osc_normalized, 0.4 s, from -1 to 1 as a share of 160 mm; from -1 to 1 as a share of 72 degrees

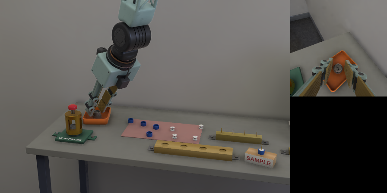R 791 -553 44, 47 -33 -82, -57 -82 0, 39. Camera 331 643 544, 22 -91 -34, -97 -23 0

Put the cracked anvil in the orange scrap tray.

[-0.017, 0.014, 0.290, -0.003, 0.005, -0.004, 0.10]
